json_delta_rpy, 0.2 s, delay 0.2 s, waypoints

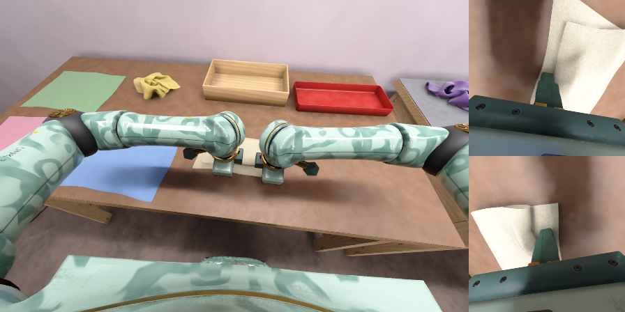R 414 -82 17, 22 -2 -98, -97 7 -22, 0. L 425 41 20, 21 -1 -98, 98 -6 21, 0. Base. Camera 169 4 480, 54 3 -84, 6 -100 0

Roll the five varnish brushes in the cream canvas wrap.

{"right": {"position": {"x": 0.0, "y": 0.0, "z": -1.1}, "rotation": {"roll": 0.0, "pitch": 0.4, "yaw": 0.1}}, "left": {"position": {"x": 1.4, "y": -0.5, "z": -4.1}, "rotation": {"roll": -0.2, "pitch": -0.1, "yaw": 0.0}}}
